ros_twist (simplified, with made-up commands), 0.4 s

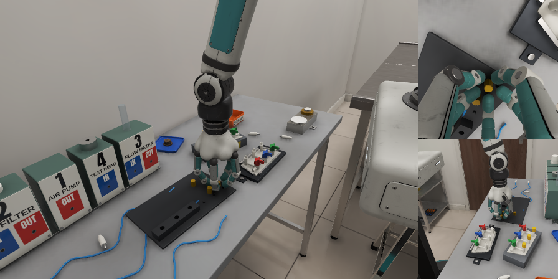R 466 33 26, 0 0 -100, -83 56 0, 25, tips 0 -21 147, 19 -7 146, 12 16 146, -12 17 146, -19 -6 146. Camera 191 502 452, 47 -74 -49, -86 -51 -5

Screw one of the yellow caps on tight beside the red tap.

twist: {linear: {x: 0.001, y: -0.001, z: -0.009}, angular: {x: 0.00, y: 0.00, z: 0.00}}
gripper: {position: 0.023}
thumb: {thumb_x: 0.000, thumb_y: 0.005, thumb_z: 0.000}
index: {index_x: -0.004, index_y: 0.001, index_z: 0.000}
middle: {middle_x: -0.003, middle_y: -0.003, middle_z: 0.000}
ring: {ring_x: 0.003, ring_y: -0.004, ring_z: 0.000}
little: {little_x: 0.004, little_y: 0.001, little_z: 0.000}
